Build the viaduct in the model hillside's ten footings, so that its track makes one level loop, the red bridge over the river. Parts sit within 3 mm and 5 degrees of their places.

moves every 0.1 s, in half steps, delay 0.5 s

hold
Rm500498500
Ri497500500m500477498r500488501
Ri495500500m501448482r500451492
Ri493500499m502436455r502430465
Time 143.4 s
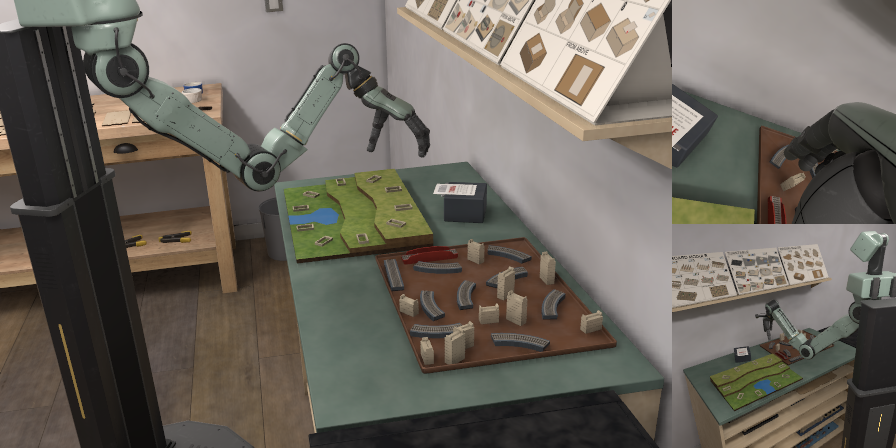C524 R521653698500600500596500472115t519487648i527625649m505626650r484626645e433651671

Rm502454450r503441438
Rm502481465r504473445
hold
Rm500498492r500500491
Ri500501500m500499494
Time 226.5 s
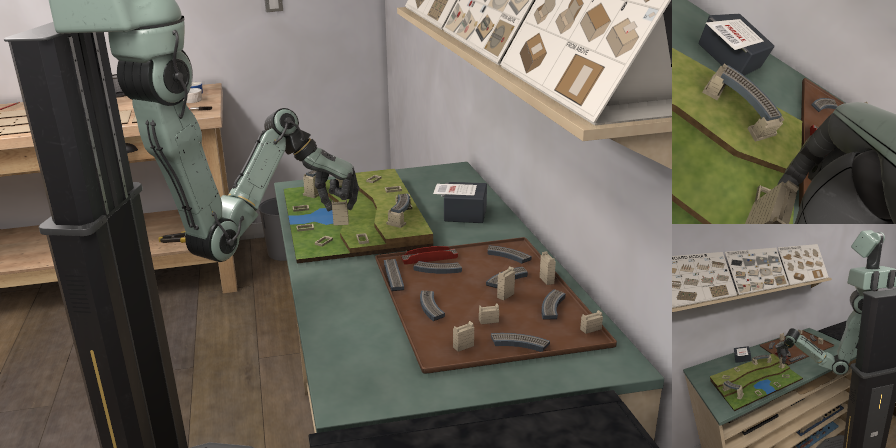C524 R477688695502600499600498493019t520530648i520583650m508553576r486551567e407677632

R476538522503494501500
R490526509
hold
hold
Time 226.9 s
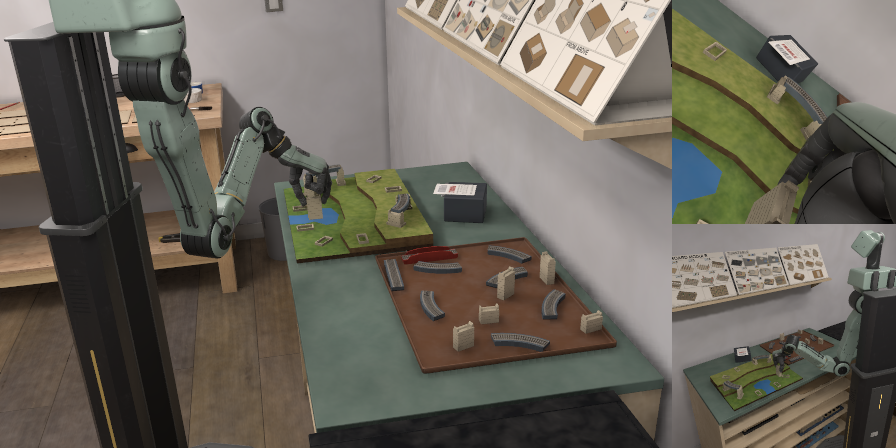C524 R460690710502600499600498507019t520530648i520583650m508553576r486551567e404677634

hold
R500508500501498502500
R501516502
R503518501501500502500
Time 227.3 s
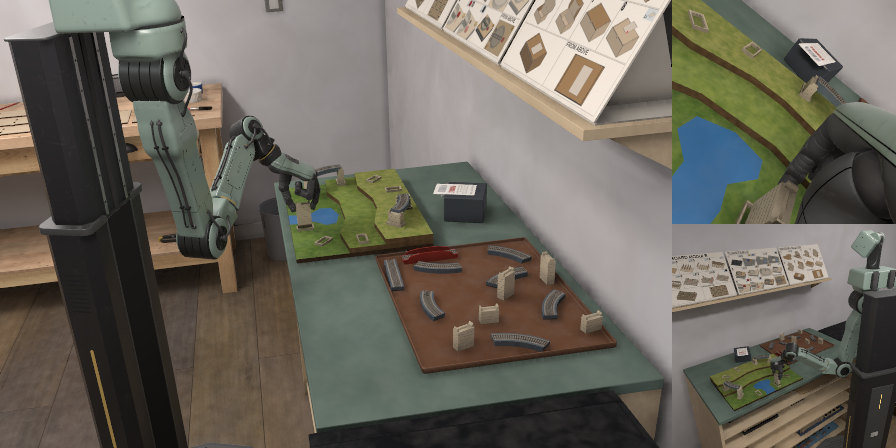C524 R456696714502600500599498511019t520530648i520583650m508553576r486551567e402678633

R500514500
hold
R500502500
hold
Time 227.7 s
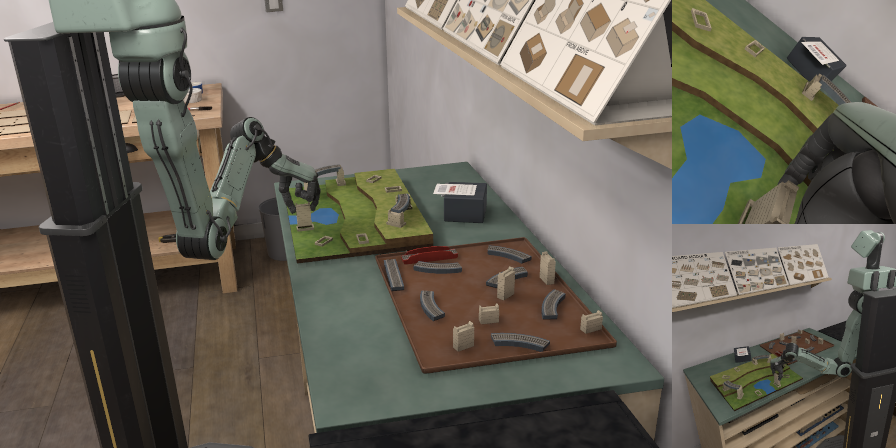C524 R456698714501600500599499512019t520530648i520583650m508553576r486551567e402678632

hold
Rt500509498i501492498r500501500
R500502500t500503500i500497500r500501500
Rt500499500i500501500r500499500
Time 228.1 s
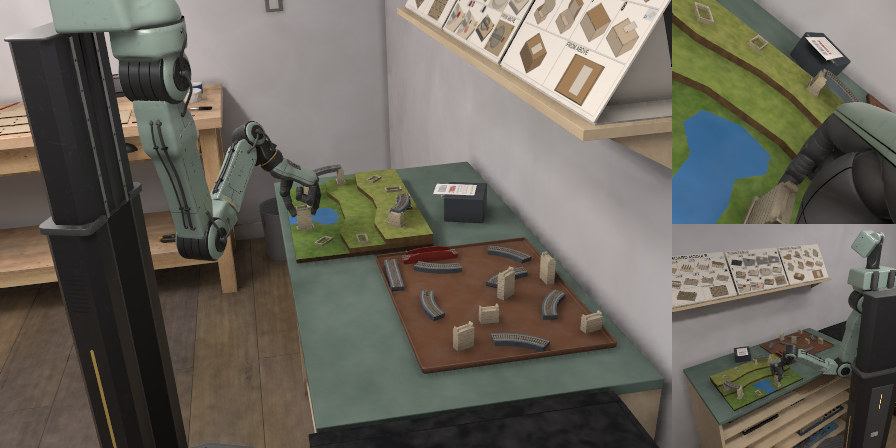C524 R456700714500600500599499511019t520530648i520583650m508553576r486551567e402678631

Rr500499500
Rt500499500
R500498500t500499500i500501500
R500494500t500497500i500503500
R500486500t501493500i500506500m500499504r500499504
R503470495t500494500m500499508r500499506
R513454488t500497500i500502500m500498509r500497508
R536458468498500501500m500500508r500499507
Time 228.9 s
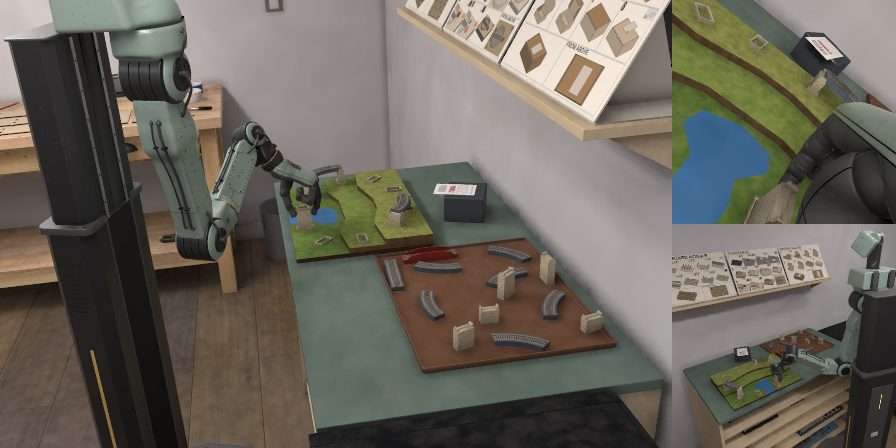C524 R456700714500600500599500511022t519528649i520585650m508553576r486551567e402678631

R558470444m500501506r500500506
R568486430
R572496427r500500502
R571502425499502498500
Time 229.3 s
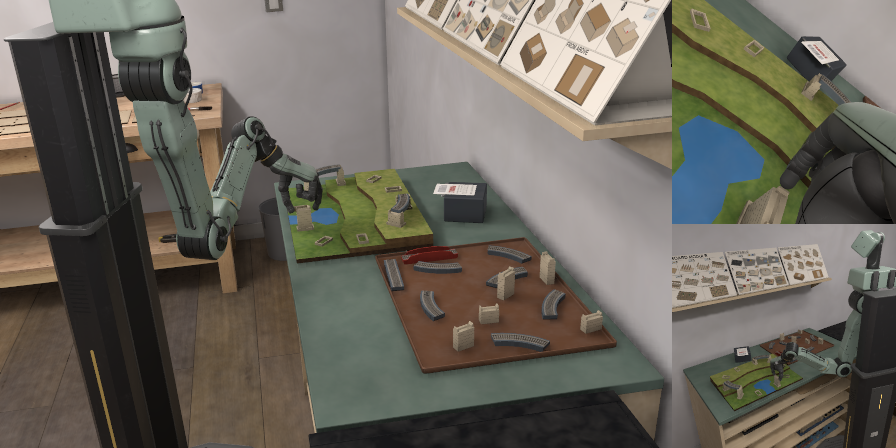C524 R457694713501600501599499511030t520522649i520590650m508552583r486549573e403678633

R571506425
R571508425
R571508425
R571506425499502498500
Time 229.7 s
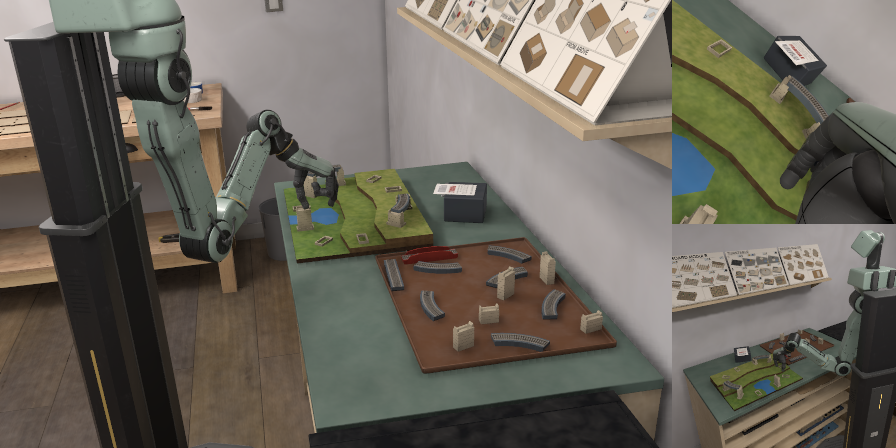C524 R472690699500600500599500512030t520522649i520590650m508553589r486549579e406678628

R568506424m500500501
R568508422
R568508422
R568506422499502498500
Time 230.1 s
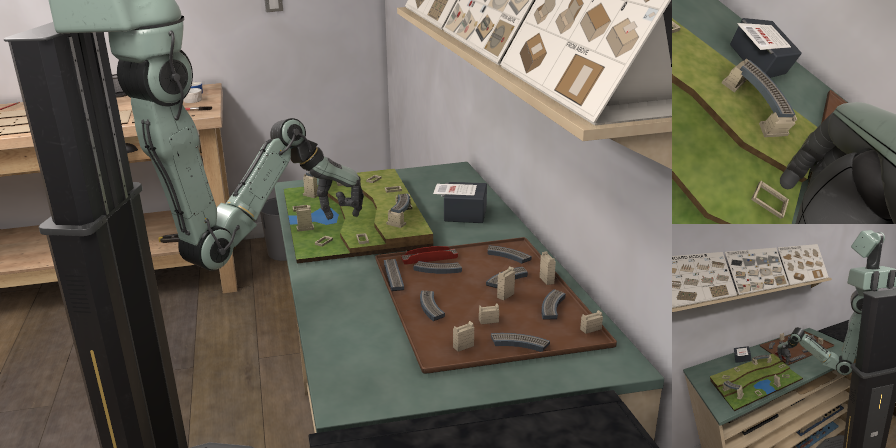C524 R487691682500600500599500511030t520522649i520590650m508553589r486548580e406679623

R566506423
R565508421
R565506421497502499500
R565506419
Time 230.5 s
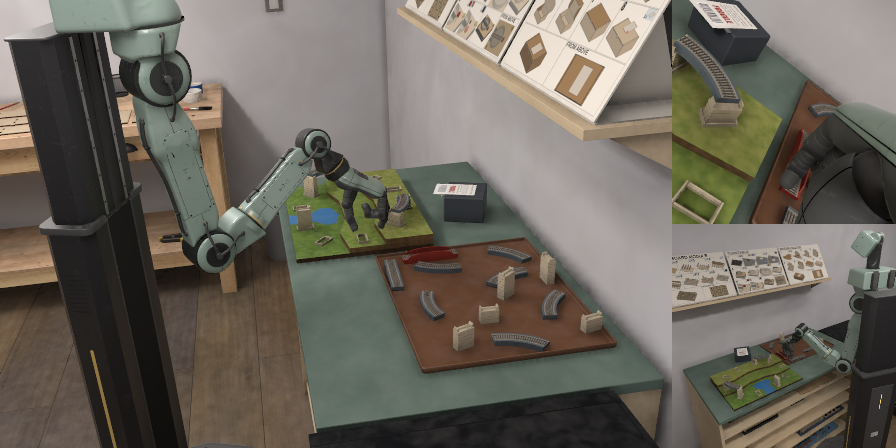C524 R503693665500600500599500511030t520522649i520590650m508553590r486548580e409679620

R563506420
R561506420
R562506418499502498500
R560506418
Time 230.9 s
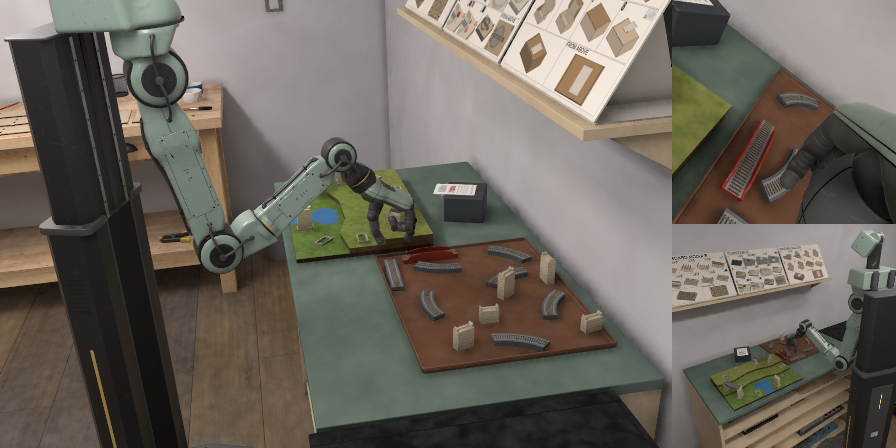C524 R518694647500600500600500509030t520522649i520590650m508553590r486548580e416678618

R560506416
R560506416
R558506417
R557506415499502498500
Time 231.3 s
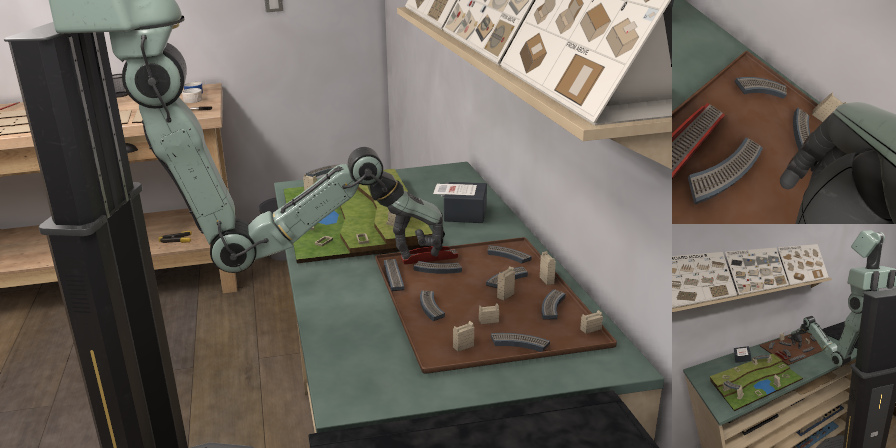C524 R532696629500600500600500509030t520522649i520590650m508553590r486548580e425676615

R555506416
R551506421
R545506429
R535506445
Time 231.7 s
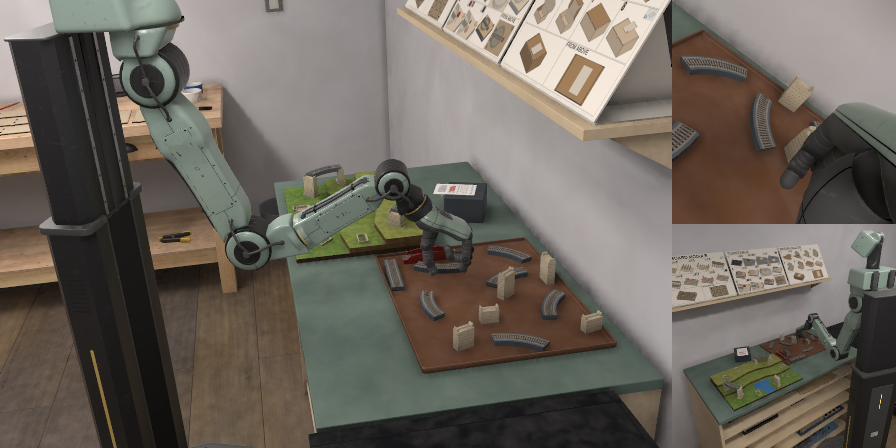C524 R545697610500600500600500509030t520522649i520590650m508553590r486548580e436672609

R525508461497502499500
R513506481
R503502497
R501500502500500500500
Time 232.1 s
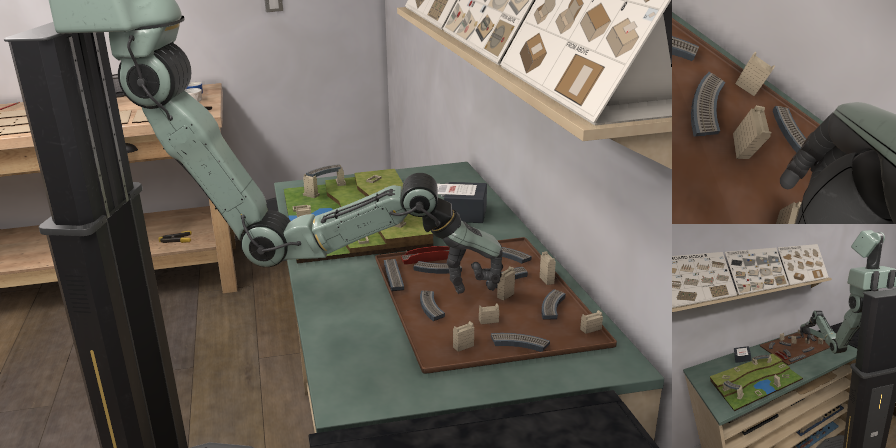C524 R557699592500600500600500508030t520522649i520590650m508553590r486548580e447666602

hold
R500500500
R498506501
R498528501
